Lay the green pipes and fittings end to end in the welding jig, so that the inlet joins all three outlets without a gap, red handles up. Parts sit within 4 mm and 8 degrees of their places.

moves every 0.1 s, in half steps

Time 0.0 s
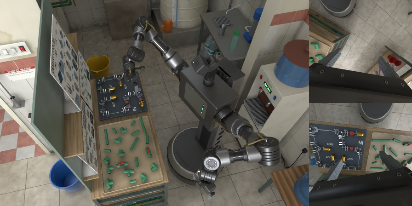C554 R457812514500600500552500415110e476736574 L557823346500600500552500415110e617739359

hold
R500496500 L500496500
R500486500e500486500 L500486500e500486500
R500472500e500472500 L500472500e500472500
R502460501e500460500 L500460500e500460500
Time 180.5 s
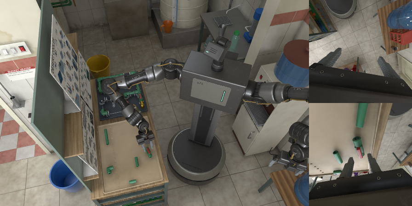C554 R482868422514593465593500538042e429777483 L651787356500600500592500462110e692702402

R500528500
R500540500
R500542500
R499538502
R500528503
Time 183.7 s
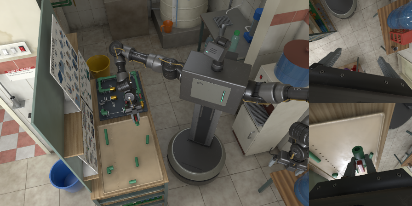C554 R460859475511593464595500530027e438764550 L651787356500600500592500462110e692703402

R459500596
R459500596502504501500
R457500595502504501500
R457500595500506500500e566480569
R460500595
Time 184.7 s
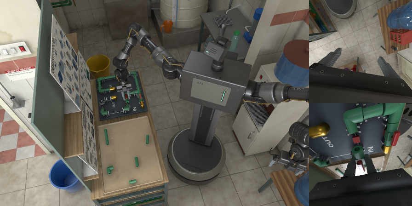C554 R440860523509592463597500523027e467753581 L651787356500600500592500462110e692703402

R486520532e505512504
R494524515e495516496
R496520505e494516495
R500514500
hold
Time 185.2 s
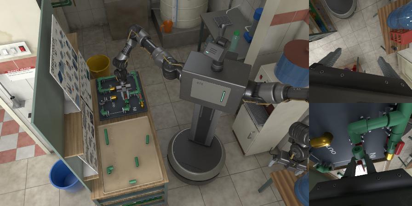C554 R439865526508593463598500522027e467756582 L651787356500600500592500462110e692703402

hold
hold
R500504500
R500512500
R500520500
R500524500
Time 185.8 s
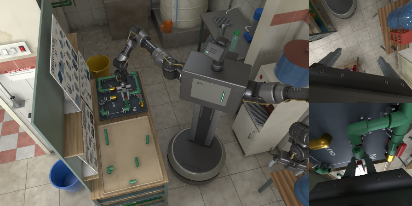C554 R439867526508593463598500522027e466757581 L651787356500600500592500462110e692703402

R500526500
R500524500
R500518500
R500512500
hold
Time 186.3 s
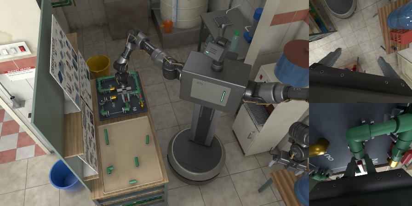C554 R439873526508593463598500522027e464761580 L651787356500600500592500462110e692703402

hold
R500500500
hold
R500500500501500498510
R500500500501500498509
hold
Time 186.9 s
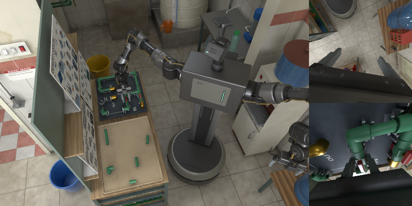C554 R439873526509593464598499522036e463761580 L651787356500600500592500462110e692703402

hold
R500498500
R500488500
R501474498
R501452496500502500500
R500438487502504501500
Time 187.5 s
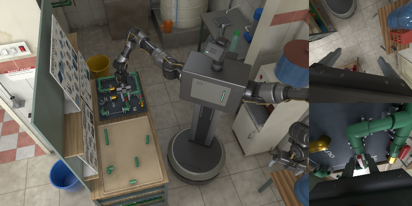C554 R438867526508593464598499521036e465757581 L651787356500600500592500462110e692703402

R497446470502510501500
R493462450502516501525e497496498
R488482426503522500500
R483494408503528500500
R483500398503532500500
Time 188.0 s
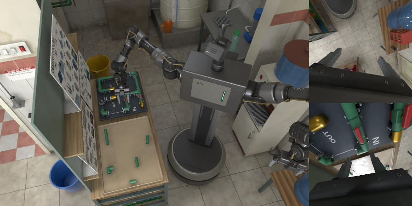C554 R436859511502594465600500505061e461756577 L651787356500600500592500462110e692703402

R484500394503532500500
R485500392503532500500e431528429
R486500395503534500500e431530422
R484498394503534500500
R484500394503534500500
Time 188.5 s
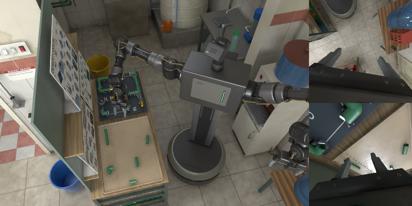C554 R431859482492595469597499474061e442763558 L651787356500600500592500462110e692703402

R484500394506534499500
R484500394506534499500
R484500394504534498500
R486500395503534500500
R486498395503532500500
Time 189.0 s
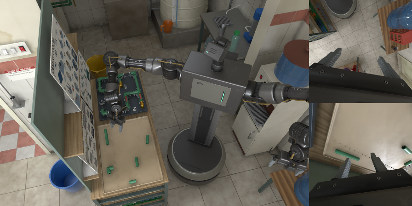C554 R427859454485596476584500445061e428767525 L651787356500600500592500462110e692703402

R484498394504532498500e481504374
R484500394502534497500e493498368
R484500394502534497500e503500372
R485498396504534498500
R486498395501532498500
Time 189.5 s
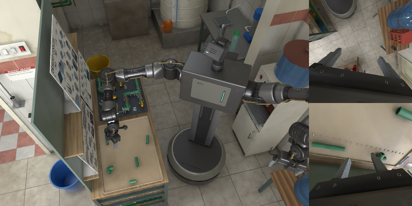C554 R422859425481597485563500422061e427768491 L651787356500600500592500462110e692703402

R486506395501532498500
R485516396501532498500
R484530404501530498500
R487544413501528498500
R492548434501520498500
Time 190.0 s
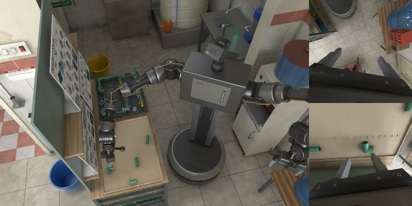C554 R418865399481598492538500407061e437774460 L651787356500600500592500462110e692703402

R493546455500514500500
R492534477500508500500
R496522492
R498510499499500502500
hold
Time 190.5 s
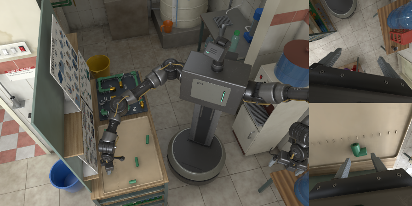C554 R417873392481598494531500405061e445780450 L651787356500600500592500462110e692703402

hold
R499510502
R499518502
R499524502
R498526499
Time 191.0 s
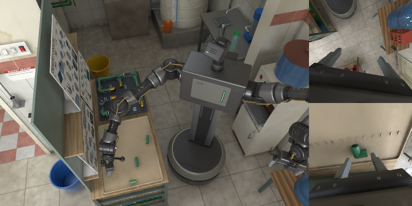C554 R417876392480598493531500405061e445782450 L651787356500600500592500462110e692703402

R500524500e509508492
R500518500
R500510500
R502506501
R500502500
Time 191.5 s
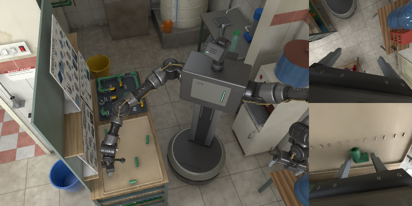C554 R417880392480598494531500405061e447784448 L651787356500600500592500462110e692703402

hold
hold
R500500500500500500478
hold
hold
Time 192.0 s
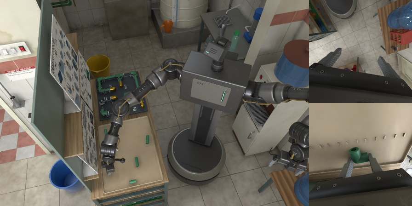C554 R417881392480598493531500405045e447784448 L651787356500600500592500462110e692703402

hold
R502498501
R503488502500500500492
R506472502
R510448507
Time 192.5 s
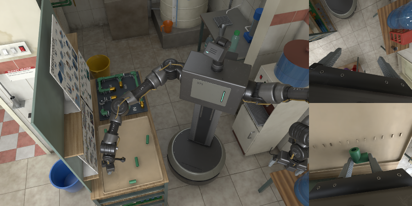C554 R418877392480598493531500405045e446783450 L651787356500600500592500462110e692703402

R510428517
R502422534
R493428552
R485450574501502498500
R480472590e457474588
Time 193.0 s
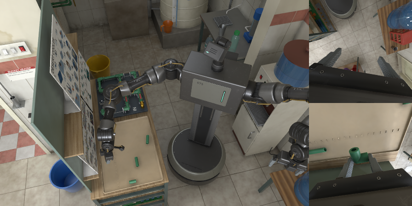C554 R417860406480598493531500405045e435772464 L651787356500600500592500462110e692703402

R478488601e461482593
R477496605500502500500
R475502608500504500500
R476500607
R475500604501502498500
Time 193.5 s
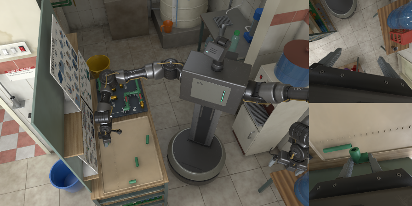C554 R411859434480598494529500404045e427769492 L651787356500600500592500462110e692703402

R477500602
R475500604500502500500
R475500604500504500500
R475500604
R475500604
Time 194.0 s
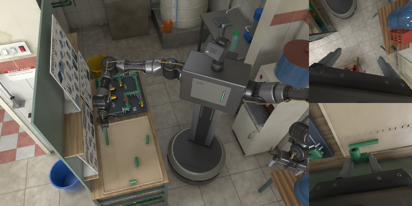C554 R404859462480598494527500404045e427768518 L651787356500600500592500462110e692703402

R475500604500502500500
R475500604500504500500
R475500604
R474500605500502500500e530490580
R475500604500502500500e533494577 Le500504500
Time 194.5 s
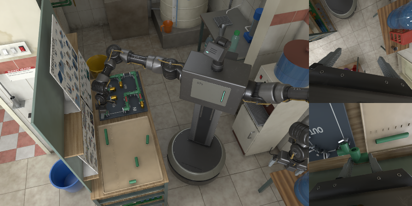C554 R398859490480598495525500403045e433764541 L651787356500600500592500462110e692703402

R475500604500502500500e535492571
R475498604500502500500e532488564
R475500604e533490559
R475500601500504500500e532490551
R478502593e528496543
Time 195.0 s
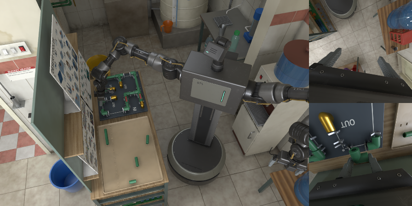C554 R392859517480598495523500403045e442762558 L651787356500600500592500462110e692703402

R482508579e522496531
R486516559
R490526537502502501500
R494532518
R498526506
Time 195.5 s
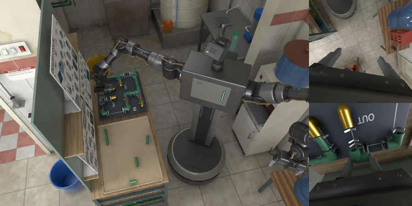C554 R389865529480598496522500402045e445762561 L651787356500600500592500462110e692703402

R499516502
R500508500
hold
hold
R501502498500498500500
R501508498
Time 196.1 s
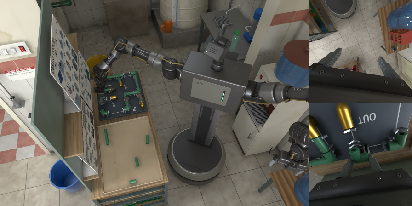C554 R389867529480598495522500402045e444763560 L651787356500600500592500462110e692703402

R500514500
R500518500
R500520500
R502520501
R502516501
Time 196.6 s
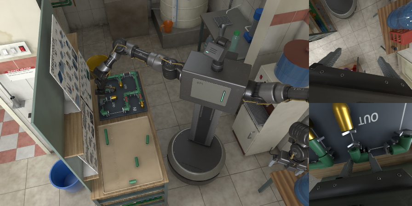C554 R389872529480598496522500403045e443764558 L651787356500600500592500462110e692703402

R500510500
hold
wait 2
R500500500500500500510
R500500500500500500509
hold
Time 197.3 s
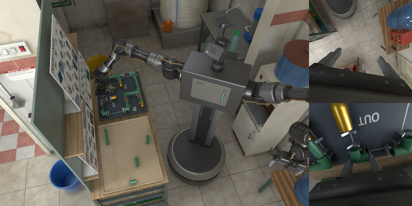C554 R389873529480598495522500403045e442764557 L651787356500600500592500462110e692703402

hold
hold
hold
R502494501
R502482501
R501464498
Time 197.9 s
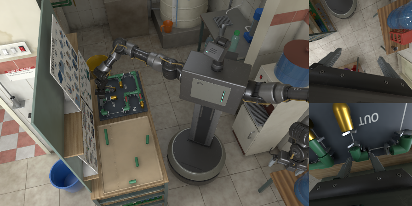C554 R389871529480598495522500403054e443763558 L651787356500600500592500462110e692703402

R505444494500498500500
R510440483500494500500
R521452468500488500500
R531472448500482500482e504500505
R541488431498474499500
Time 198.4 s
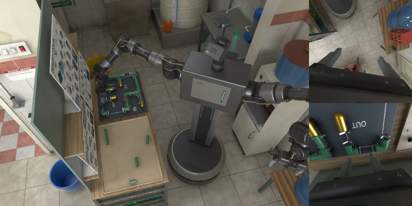C554 R394859520480598493533500405045e446761563 L651787356500600500592500462110e692703402

R547498420500470500500
R553502415501468498500
R556500412501468498500
R557498410500468500500
R556500412498468499500
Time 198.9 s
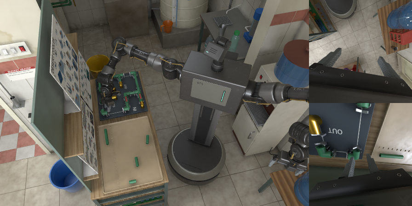C554 R408859497483598488559500419036e441761556 L651787356500600500592500462110e692703402

R557500410498466499500
R555500409500466500500
R557500410500468500500
R556500412500468500500
R554500413500466500500
